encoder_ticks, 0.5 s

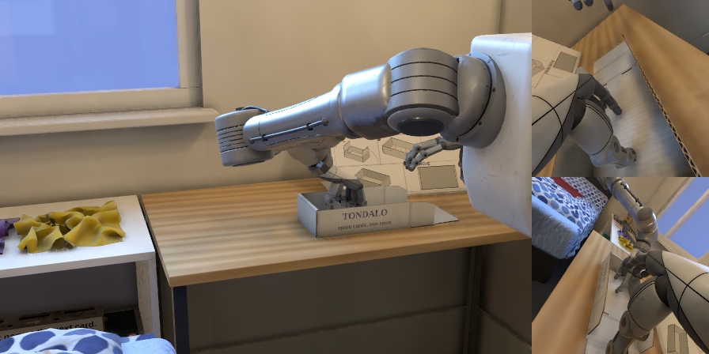R joints 40 57 -43 116 93 -46 -30, 576 -121 880, 9 32 -94, 18 93 33, 104, tips 6 -32 120, 25 134 121, 6 133 121, -11 135 117. L joints 61 42 -68 88 95 -51 -38, 659 88 778, 0 -1 -100, -10 99 -1, 39, tips 12 -11 134, 16 -86 135, 7 -47 79, -11 -43 70. Torso joints 677. Base. Camera -709 713 1305, 92 -28 -27, -29 -96 -1
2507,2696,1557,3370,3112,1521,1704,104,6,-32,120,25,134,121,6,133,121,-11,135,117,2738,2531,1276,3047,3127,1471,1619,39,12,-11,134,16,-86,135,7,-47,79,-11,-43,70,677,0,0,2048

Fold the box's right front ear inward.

2509,2694,1557,3366,3115,1519,1702,74,9,-11,133,16,112,134,7,47,81,-11,43,75,2724,2522,1278,3028,3137,1478,1590,17,13,-30,132,17,-72,134,7,-47,73,-11,-44,64,676,0,0,2048
